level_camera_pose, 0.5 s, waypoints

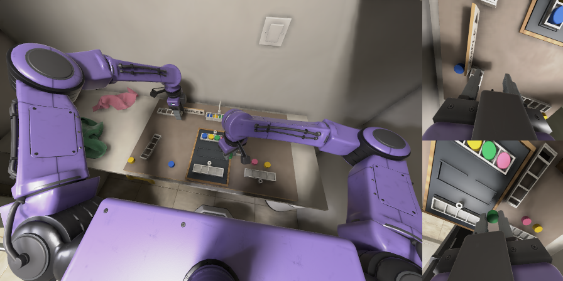R 78 537 256, 1 100 0, 86 -1 51, 26. L -160 546 494, 1 100 0, -8 0 -100, 51. Base. Head 9 59. Camera 629, 0 86 52, 100 0 0
R520634314501600500586499551026 L460637374501600500492500400051 B500500500 E500500

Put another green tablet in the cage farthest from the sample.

R501637301501600500565500576023 L442639386500600500481500402051
